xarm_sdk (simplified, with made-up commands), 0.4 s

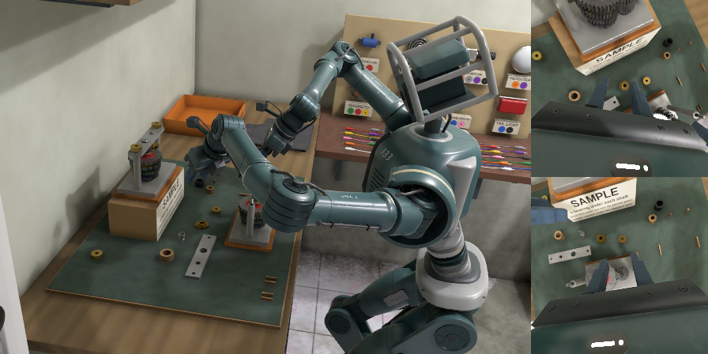R 463 9 194, 56 7 -82, 13 -99 0, 40. L 577 136 188, 47 -29 -83, -53 -85 -1, 38. Base. Camera 134 1255 825, 20 -86 -46, -96 -27 8
right.set_servo_cartesian([463.4, 8.8, 193.7, -179.9, -34.7, 7.3])
right.set_gripper_position(307)
left.set_servo_cartesian([577.5, 135.7, 187.9, -179.5, -33.7, -32.5])
left.set_gripper_position(290)
base.move(0.0, 0.0, 0.0)

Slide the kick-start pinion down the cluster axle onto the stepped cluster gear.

right.set_servo_cartesian([529.8, -53.1, 144.5, -180.5, -34.6, 7.6])
right.set_gripper_position(338)
left.set_servo_cartesian([574.3, 103.5, 106.3, -179.5, -33.7, -49.0])
